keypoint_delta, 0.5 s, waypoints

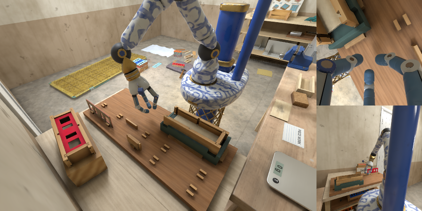R -42 436 497, 39 90 -19, -89 42 17, 23, tips 0 -20 146, 17 10 146, -17 10 146. Base. Camera 544, -1 65 76, 100 1 0

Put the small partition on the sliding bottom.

R472482465463527562453510515t500499500i501501501m498501501 B500500500
